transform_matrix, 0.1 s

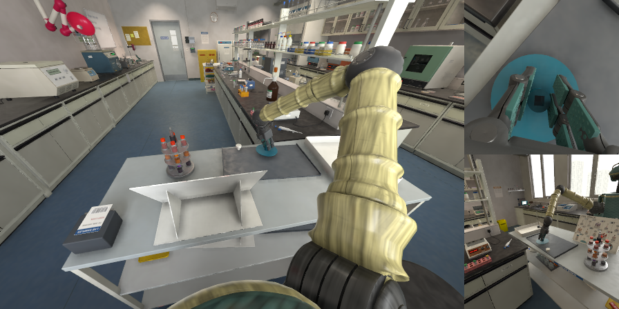R 654 -753 66, -6 -41 -91, -99 15 0, 29. Base. Head -37 36. Camera 120 -57 607, 65 -49 -59, -60 -80 0
matrix: -0.133 -0.989 -0.060 0.654 -0.899 0.146 -0.412 -0.753 0.417 0.000 -0.909 0.066; gripper: 0.029
base: 0.000 0.000 0.000
head: -0.646 0.627

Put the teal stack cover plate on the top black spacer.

matrix: -0.117 -0.992 -0.053 0.669 -0.903 0.128 -0.411 -0.716 0.415 0.000 -0.910 0.100; gripper: 0.018
